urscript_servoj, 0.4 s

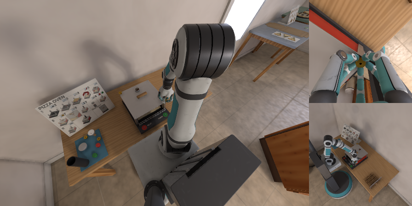R joints 31 6 136 0 38 164, 368 -182 178, 0 0 -100, -97 26 0, 25, tips 0 -20 145, 19 -6 145, 12 17 146, -12 17 146, -19 -6 145. Torso joints 710. Base. Camera 1 148 845, 47 -30 -83, -53 -85 0
servoj([0.5350, 0.1057, 2.3716, -0.0003, 0.6594, 2.8654])
rq_move(215)
set_thumb([0.000, -0.020, 0.145])
set_index([0.019, -0.006, 0.145])
set_middle([0.012, 0.017, 0.146])
set_ring([-0.012, 0.017, 0.146])
set_little([-0.019, -0.006, 0.145])
set_torso([0.710])
set_base([0.000, 0.000, 0.0000])

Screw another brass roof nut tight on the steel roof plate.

servoj([0.5348, 0.1020, 2.3735, -0.0016, 0.6583, 2.9228])
rq_move(214)
set_thumb([0.000, -0.021, 0.145])
set_index([0.019, -0.006, 0.144])
set_middle([0.012, 0.017, 0.145])
set_ring([-0.012, 0.017, 0.145])
set_little([-0.019, -0.007, 0.144])
